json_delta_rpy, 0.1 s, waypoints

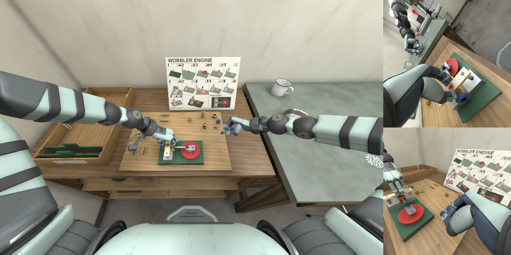R 444 -138 140, -25 67 -69, 94 35 0, 0, tips 18 37 68, 14 41 105, 5 37 62, -9 34 56. L 409 104 100, 6 1 -100, -2 100 1, 18, tips 13 -23 105, 20 -54 105, 5 -55 105, -8 -36 47. Base. Head 0 53. Camera 129 -1 595, 60 0 -80, 0 -100 0

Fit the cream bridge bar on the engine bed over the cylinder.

{"right": {"position": {"x": -0.2, "y": 0.1, "z": 0.0}, "rotation": {"roll": -0.1, "pitch": -0.2, "yaw": 0.2}, "thumb": {"thumb_x": -0.4, "thumb_y": 0.2, "thumb_z": -0.2}, "index": {"index_x": 0.0, "index_y": -0.8, "index_z": 0.1}, "middle": {"middle_x": 0.4, "middle_y": -0.3, "middle_z": 0.5}, "ring": {"ring_x": 0.0, "ring_y": 0.0, "ring_z": -0.1}}, "left": {"position": {"x": 0.0, "y": -0.2, "z": -0.6}, "grip": 0.26, "thumb": {"thumb_x": -0.1, "thumb_y": 1.6, "thumb_z": 0.2}, "index": {"index_x": 0.1, "index_y": -0.9, "index_z": 0.0}, "middle": {"middle_x": -0.1, "middle_y": -0.9, "middle_z": -0.1}, "ring": {"ring_x": 0.0, "ring_y": 0.9, "ring_z": 0.8}}, "base": {"forward": 0.0, "left": 0.4, "turn_left": 0.0}, "head": {"pan": -0.3, "tilt": 0.0}}
